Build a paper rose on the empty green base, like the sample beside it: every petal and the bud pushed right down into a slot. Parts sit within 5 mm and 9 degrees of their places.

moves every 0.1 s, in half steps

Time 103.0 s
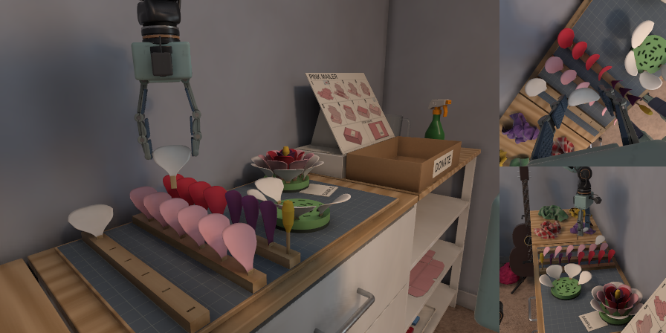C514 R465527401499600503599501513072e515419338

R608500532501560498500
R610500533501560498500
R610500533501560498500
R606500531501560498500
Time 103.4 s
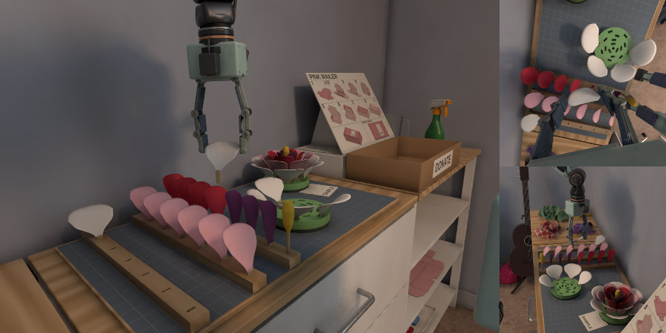C514 R489527408500600504595501468072e521413338

R608500532501560498500
R613500532501560498500
R608500532501556498500
R611500534499556497500
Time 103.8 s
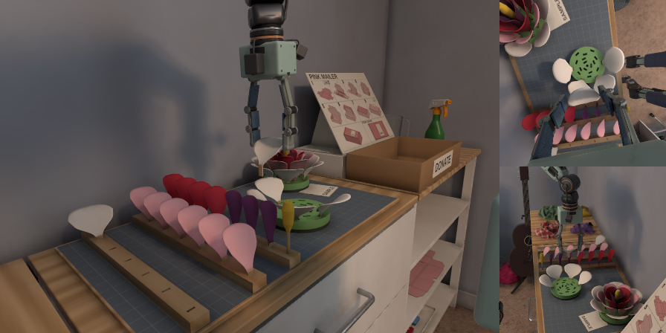C514 R510527414502600504575501434072e527410340

R611502534499554497500
R613508532499550497500
R611518531501548498500
R602540530501542498500e504526545
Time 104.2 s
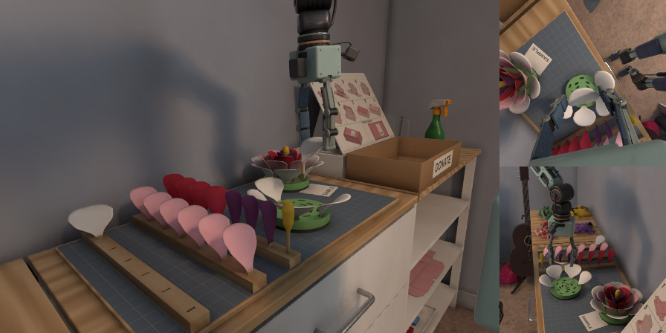C514 R538530422504600502540500408072e531411347

R588560526501534498500
R556570517501522498500
R526568507501510498500
R506552502
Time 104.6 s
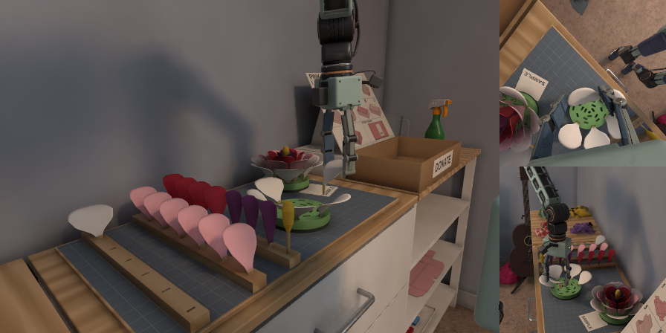C514 R548545425505600501527499404072e531419358

R500530500
R500512500
hold
hold
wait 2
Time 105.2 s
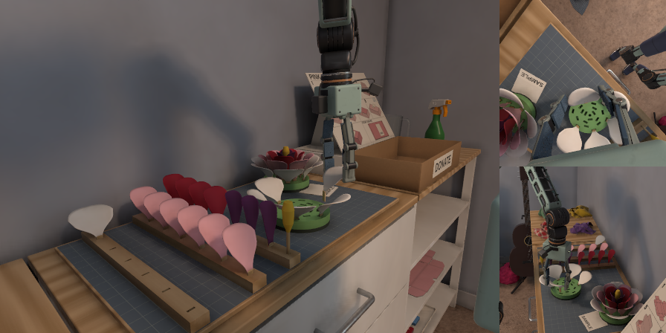C514 R548548425505600501527500404072e530421359

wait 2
R493506500
R489514502
R492514502
R499512502
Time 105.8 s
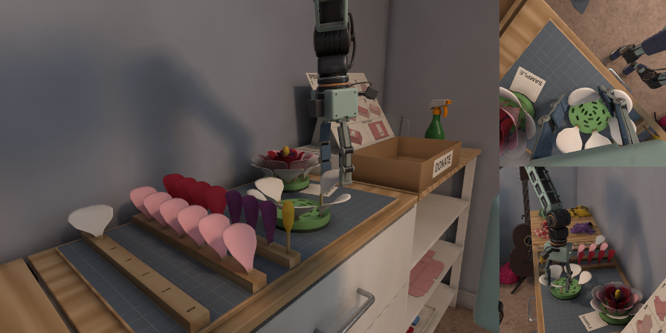C514 R547550426505600501527500404072e529422360

R503510499
R501510498
R500510500
R500512500499500502500
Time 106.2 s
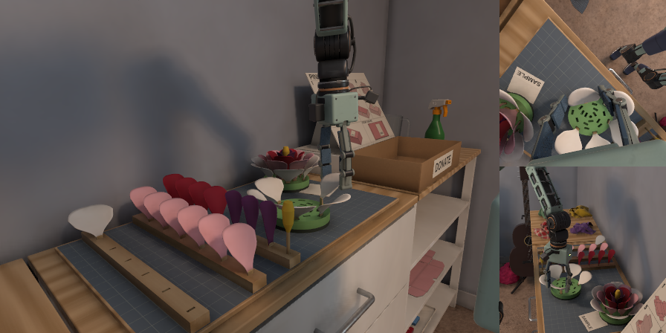C514 R547552426505600501527500404072e529423361

R504520500499500509500
R509524501499500516500
R508516503
hold
